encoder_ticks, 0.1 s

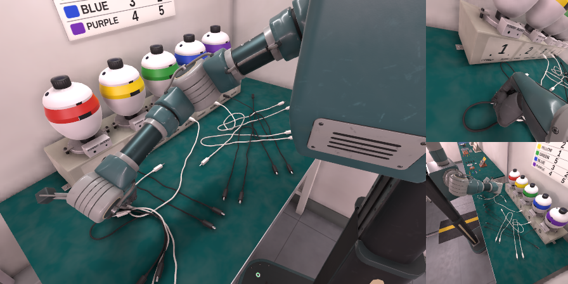R joints 59 -7 -100 69 -146 100 -31, 501 126 12, 15 8 -99, 47 -88 0, 0, tips 21 44 80, 18 46 124, 6 44 75, -10 40 66, -22 39 60. Torso joints 772. Base. Camera 92 348 538, 34 -70 -62, -91 -41 -3
2723,1969,908,2828,392,3191,1691,0,21,44,80,18,46,124,6,44,75,-10,40,66,-22,39,60,772,0,0,2048

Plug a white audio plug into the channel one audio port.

2723,1988,906,2860,392,3200,1701,0,22,44,80,17,48,124,6,43,74,-10,40,66,-22,39,59,772,0,0,2048
